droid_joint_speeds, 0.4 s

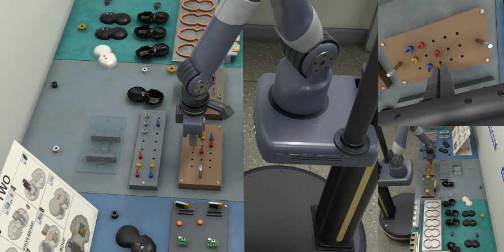R joints -26 32 118 0 29 28, 340 138 877, 1 0 -100, 2 100 0, 2. Torso joints 528. Base. Camera 313 1020 1902, 3 -67 -74, -100 -5 0

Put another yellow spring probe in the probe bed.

[0.00, 0.03, 0.01, 0.00, -0.04, 0.00, 1.00, 0.000, 0.000, 0.000, 0.000]
